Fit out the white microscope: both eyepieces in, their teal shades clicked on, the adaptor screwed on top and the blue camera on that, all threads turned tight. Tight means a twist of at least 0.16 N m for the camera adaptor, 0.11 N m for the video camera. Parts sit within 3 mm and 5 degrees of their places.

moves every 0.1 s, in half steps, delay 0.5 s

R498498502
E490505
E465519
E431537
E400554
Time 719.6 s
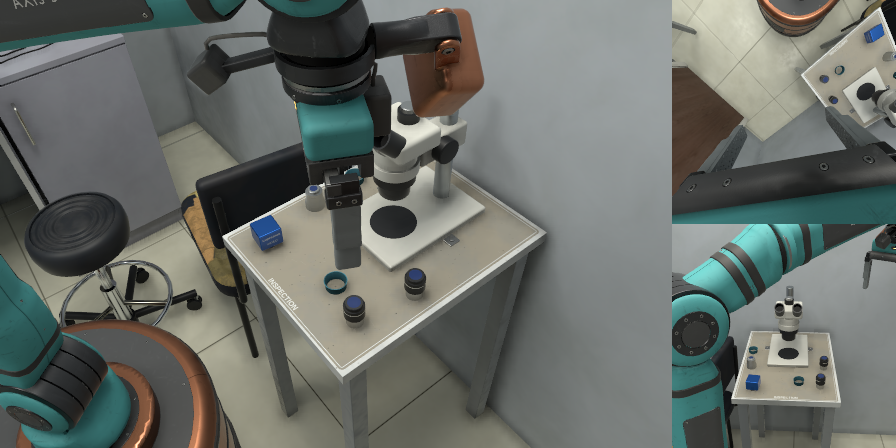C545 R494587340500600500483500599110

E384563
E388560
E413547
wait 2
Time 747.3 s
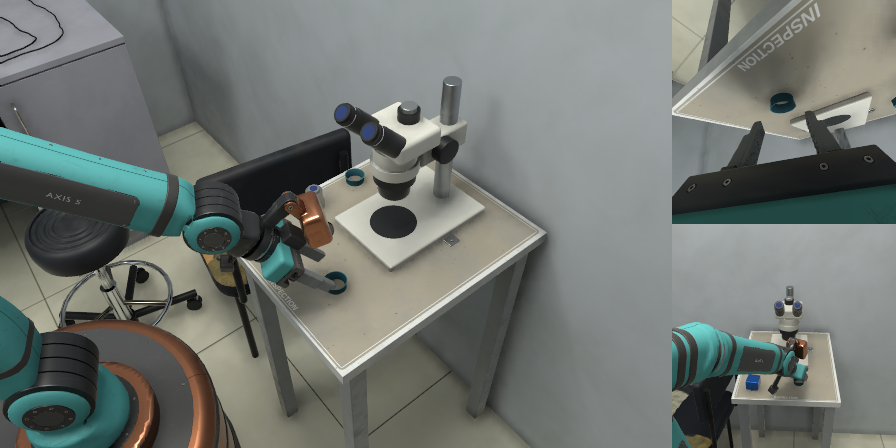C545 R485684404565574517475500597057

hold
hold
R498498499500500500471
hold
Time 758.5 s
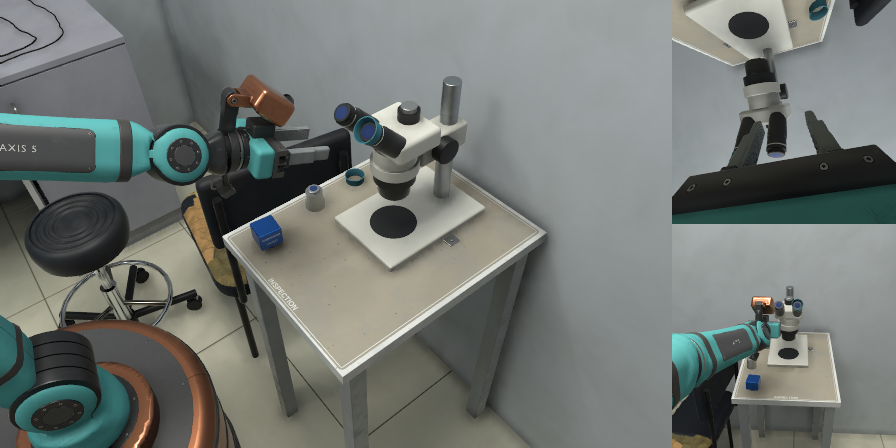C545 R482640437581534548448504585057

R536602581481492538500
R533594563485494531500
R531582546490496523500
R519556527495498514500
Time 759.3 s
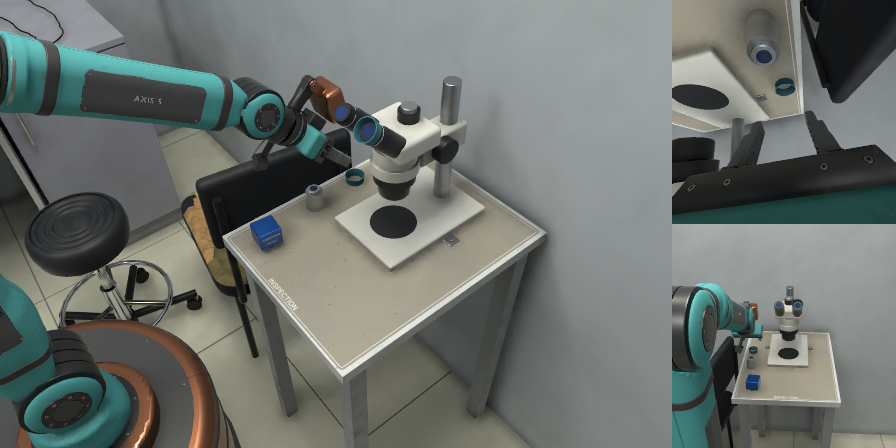C545 R490674470552576538439501579057

R500498497
hold
hold
R502502501
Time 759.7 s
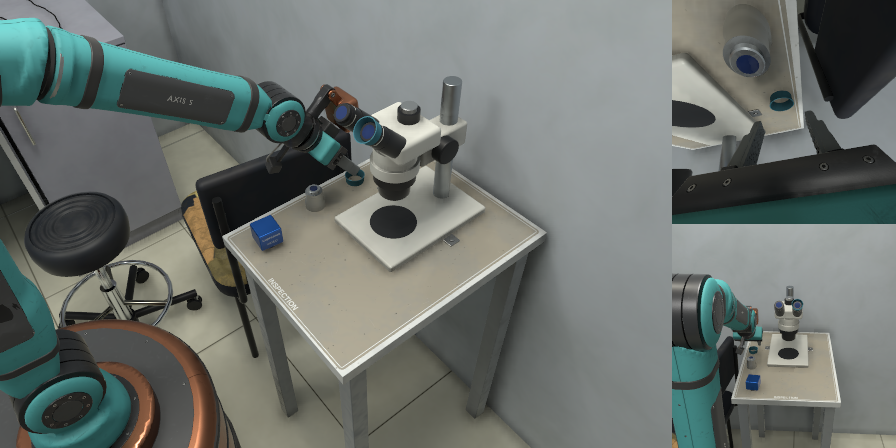C545 R492680473548579537439500579057

R505510504
R512524507
R517538511
R522548514
R522552514
R519542512
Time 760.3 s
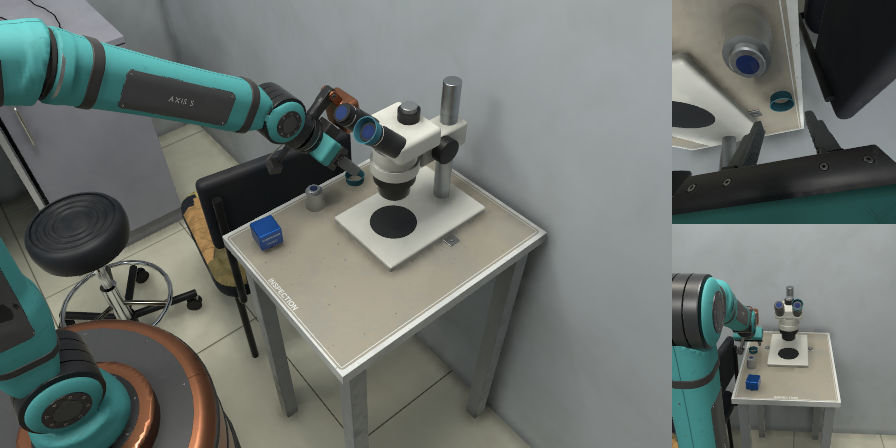C545 R493681473548579538439500579057

R512530507
R508514503
hold
hold
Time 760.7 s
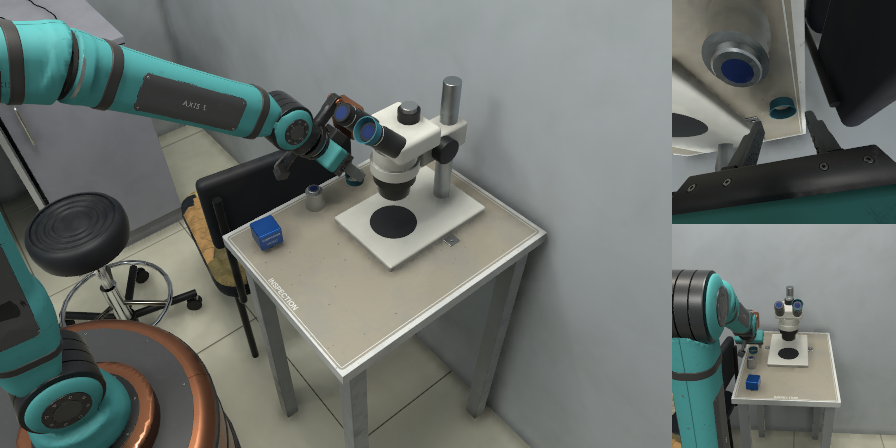C545 R496687475548579537439500579057

R498496499
hold
hold
R498498499500500500471
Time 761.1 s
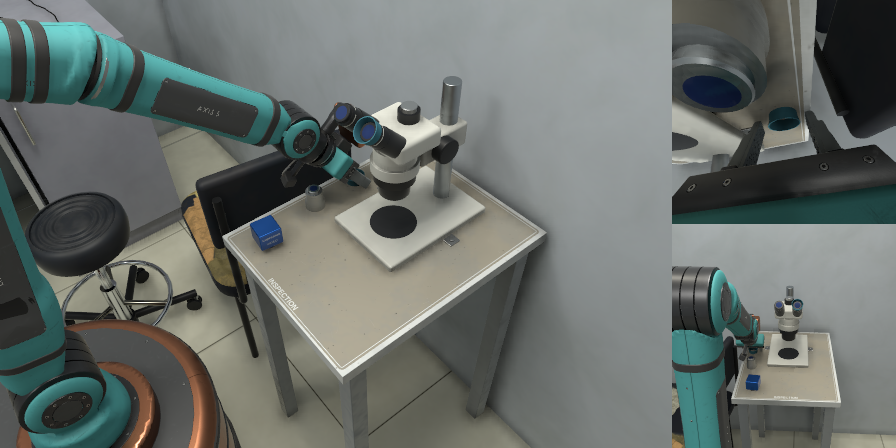C545 R498692476548579537439500579057

hold
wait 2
R498494499
R498486499
R495464496501500498500
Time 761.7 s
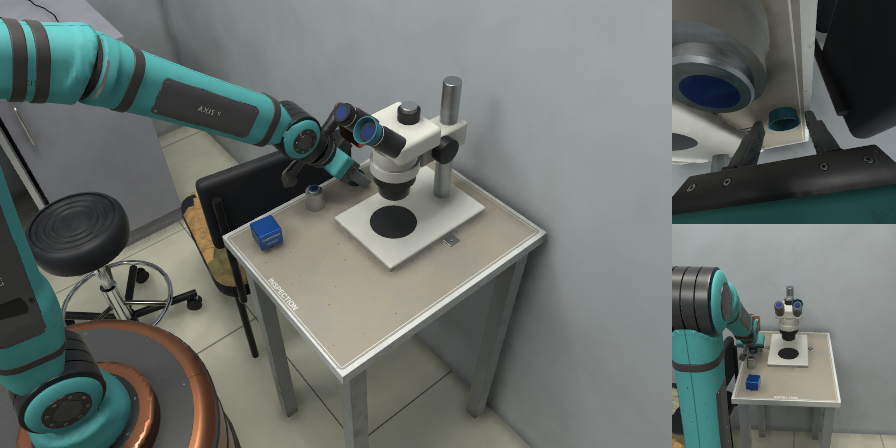C545 R498692476548579537439500579047

R492436491504500495500
R482406481506500489500
R469386468509500485500
R456374456513502477500
R447372444515504474500
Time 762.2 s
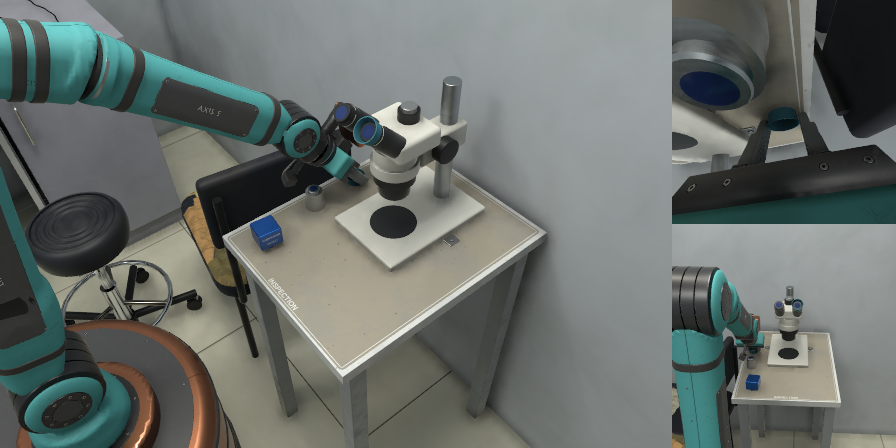C545 R498690476548579537439500579040

R443374433518504471500
R443376426520504467500
R447378420522504464500
R451378419524504461500
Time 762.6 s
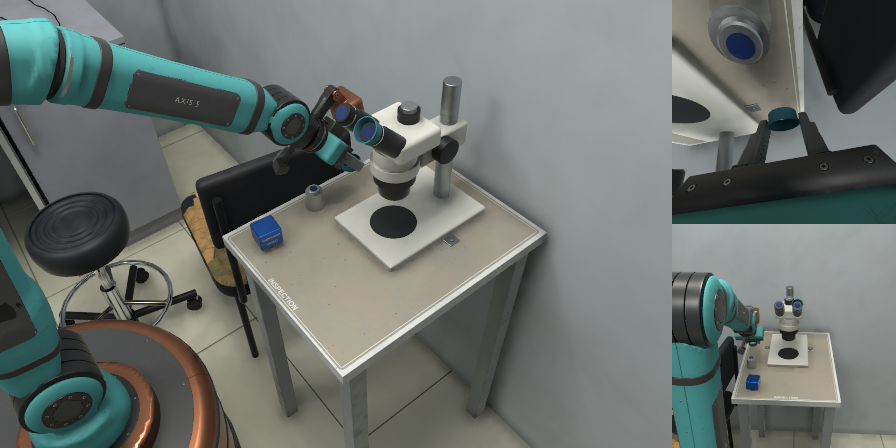C545 R494675472554574541439501579040

R458378415527504460500
R465378411529504459500
R479384412528504461500
R493394419526500467500
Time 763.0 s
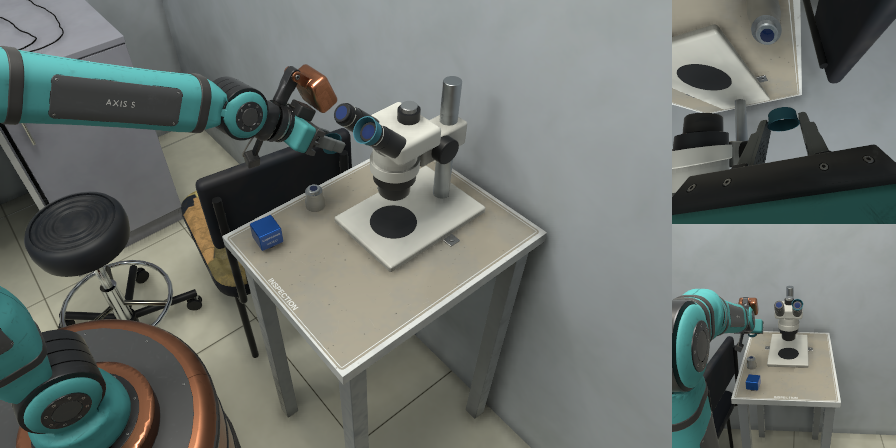C545 R485655462566559546441503581040

R505406426522498471500
R522412428520494477500
R539412425519492479500
R551432440515492486500
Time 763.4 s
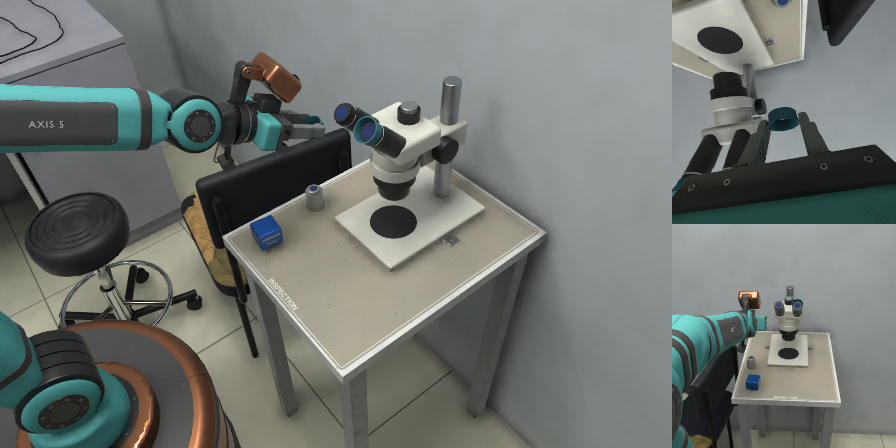C545 R480636448578536552444503583040

R555458460510492493500
R546484481505494496500
R530496493
R516502499
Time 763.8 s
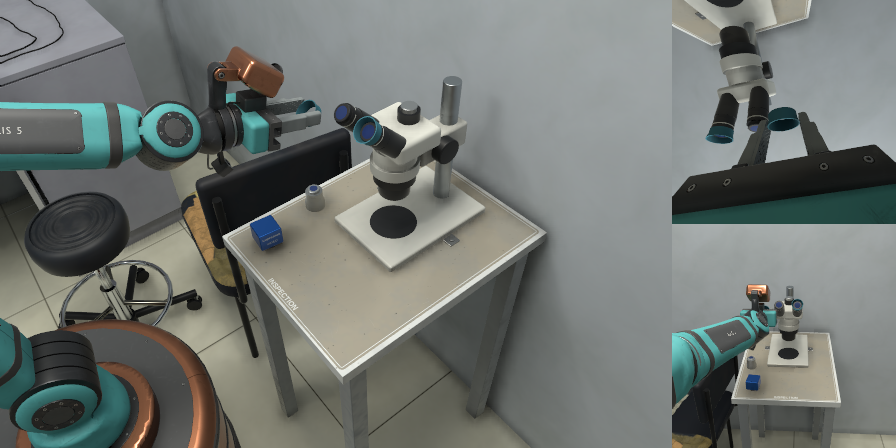C545 R482622437580518557442502582040

hold
hold
hold
R499500502
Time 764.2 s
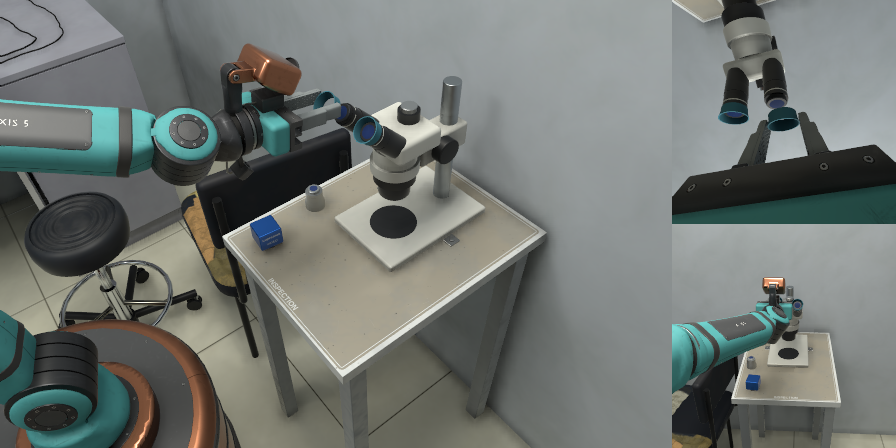C545 R490617432579513560439500579040

R500504503
R500508503
R502510504
R504508505
R504506505
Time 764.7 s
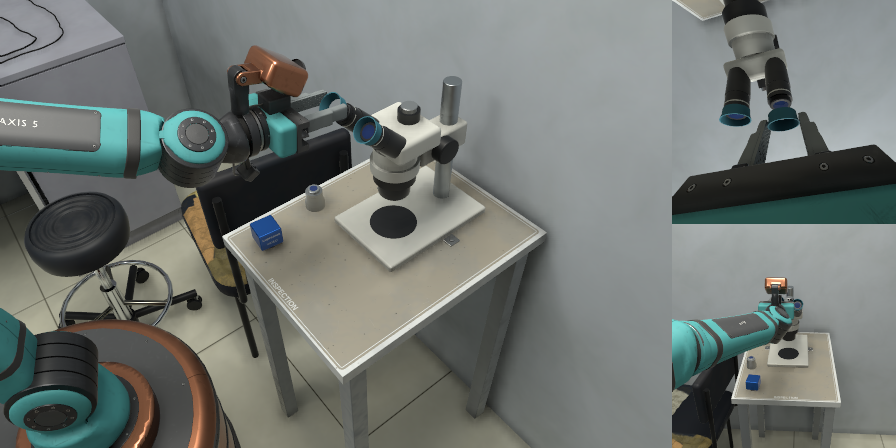C545 R491618432579513560439500579040

R505506504
R505506504
R505506504
R505504504
